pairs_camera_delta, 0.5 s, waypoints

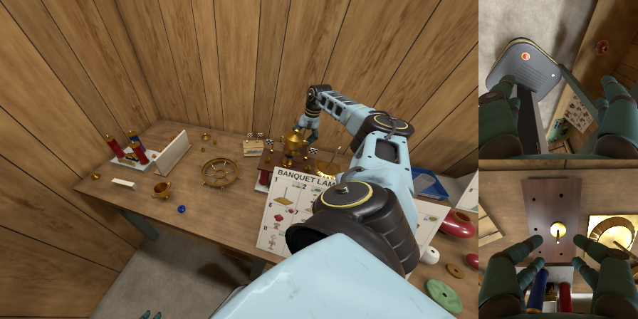R 304 -95 766, 0 71 71, 95 23 -22, 40, tips 18 -28 131, 19 28 131, -19 28 131, -19 -28 131. L -254 511 430, 21 42 88, 4 -91 42, 112, tips 19 66 131, 19 -66 131, -19 -66 131, -19 66 131. Base. Head -42 45. Camera 1374, 0 -71 -71

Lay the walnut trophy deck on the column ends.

R: position x=-1 y=+65 z=+66 rotation rx=+0.3 ry=+0.2 rz=-0.3 grip=-1 thumb thumb_x=+0 thumb_y=+0 thumb_z=+0 index index_x=+0 index_y=+0 index_z=+0 middle middle_x=+0 middle_y=+0 middle_z=+0 ring ring_x=+0 ring_y=+0 ring_z=+0 | L: position x=+0 y=+0 z=+0 | base forward=+0 left=+0 turn_left=+0.0
